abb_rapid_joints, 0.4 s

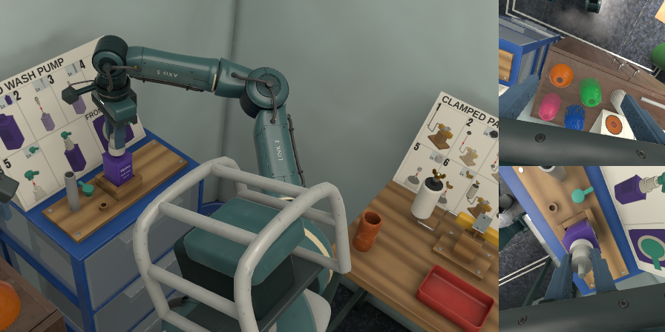R joints 133 43 -121 80 -61 96 -37, 498 -297 156, 1 1 -100, 92 -40 1, 24. L joints 159 16 -129 71 -28 105 -140, 397 126 326, 0 0 -100, 0 100 0, 110. Torso joints 267. Base. Camera -113 385 960, 29 -67 -69, -87 -48 11
T_ROB_R: MoveAbsJ [133.3,43.4,-120.7,79.6,-60.8,96.3,-36.7], vmax, fine, tool0;
T_ROB_R: g_MoveTo 24.1;
T_ROB_L: MoveAbsJ [158.6,16.1,-129.0,71.1,-27.5,105.2,-140.3], vmax, fine, tool0;
T_ROB_L: g_MoveTo 110.0;
Set_torso [267.1];
Set_base [0.0,0.0,0.0];

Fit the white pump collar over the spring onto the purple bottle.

T_ROB_R: MoveAbsJ [136.7,41.6,-126.9,79.6,-57.1,93.5,13.1], vmax, fine, tool0;
T_ROB_R: g_MoveTo 18.1;
T_ROB_L: MoveAbsJ [158.5,16.0,-129.0,70.8,-27.5,105.4,-140.4], vmax, fine, tool0;
Set_torso [266.2];
Set_base [-0.2,0.1,0.0];
